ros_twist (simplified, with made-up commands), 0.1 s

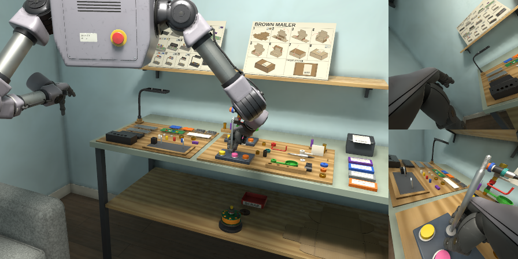R 390 -426 830, -7 31 -95, 98 21 -1, 30, tips 15 24 125, 22 69 125, 5 69 125, -11 40 65, -27 38 58. L 339 309 1030, 50 0 -86, -86 0 -50, 96, tips 15 12 123, 26 -105 124, 5 -106 125, -16 -106 122, -40 -102 103. Base. Camera -1063 -324 1377, 95 5 -30, 6 -100 2

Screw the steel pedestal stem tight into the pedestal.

right_twist: {linear: {x: 0.000, y: 0.000, z: 0.000}, angular: {x: 0.01, y: -0.01, z: 1.91}}
right_gripper: {position: 0.030}
right_thumb: {thumb_x: 0.000, thumb_y: 0.000, thumb_z: 0.000}
right_index: {index_x: 0.000, index_y: 0.000, index_z: 0.000}
right_middle: {middle_x: 0.000, middle_y: 0.000, middle_z: 0.000}
right_ring: {ring_x: 0.000, ring_y: 0.000, ring_z: 0.000}
right_little: {little_x: 0.000, little_y: 0.000, little_z: 0.000}
left_twist: {linear: {x: 0.000, y: 0.000, z: 0.000}, angular: {x: 0.00, y: 0.00, z: 0.00}}
left_gripper: {position: 0.096}
left_thumb: {thumb_x: 0.000, thumb_y: 0.000, thumb_z: 0.000}
left_index: {index_x: 0.000, index_y: 0.000, index_z: 0.000}
left_middle: {middle_x: 0.000, middle_y: 0.000, middle_z: 0.000}
left_ring: {ring_x: 0.000, ring_y: 0.000, ring_z: 0.000}
left_little: {little_x: 0.000, little_y: 0.000, little_z: 0.000}
cmd_vel: {linear: {x: 0.000, y: 0.000}, angular: {z: 0.00}}
